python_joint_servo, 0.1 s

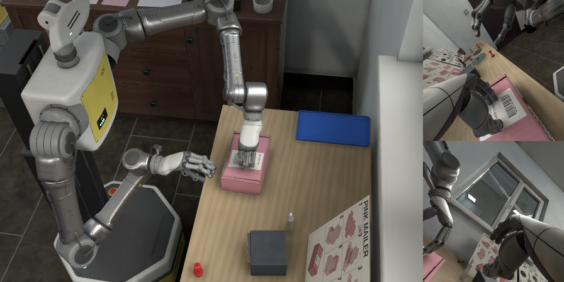R joints 1 25 -54 131 -70 -66 71, 482 -122 927, 85 -6 -53, 53 -4 85, 53, tips 13 16 134, 25 85 136, 7 86 135, -12 86 131. L joints 82 49 -93 108 100 -34 -24, 583 42 828, 0 1 -100, 0 100 1, 41, tips 14 -22 134, 25 -79 135, 7 -79 135, -11 -79 131. Torso joints 666. Base. Camera 777 -1094 2259, -17 63 -76, 98 19 -6
right.servo_j([0.026, 0.443, -0.936, 2.286, -1.223, -1.157, 1.232])
right.gripper.move(0.053)
right.move_thumb(0.013, 0.016, 0.134)
right.move_index(0.025, 0.085, 0.136)
right.move_middle(0.007, 0.086, 0.135)
right.move_ring(-0.012, 0.086, 0.131)
left.servo_j([1.431, 0.852, -1.627, 1.880, 1.752, -0.590, -0.421])
left.gripper.move(0.041)
left.move_thumb(0.014, -0.022, 0.134)
left.move_index(0.025, -0.079, 0.135)
left.move_middle(0.007, -0.079, 0.135)
left.move_ring(-0.011, -0.079, 0.131)
torso.move(0.666)
base.move(0.000, 0.000, 0.000)

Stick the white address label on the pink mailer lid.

right.servo_j([0.026, 0.444, -0.935, 2.280, -1.223, -1.155, 1.238])
right.move_thumb(0.013, 0.017, 0.134)
right.move_ring(-0.012, 0.087, 0.131)
left.servo_j([1.423, 0.843, -1.639, 1.869, 1.745, -0.579, -0.426])
left.move_middle(0.007, -0.080, 0.135)
torso.move(0.667)
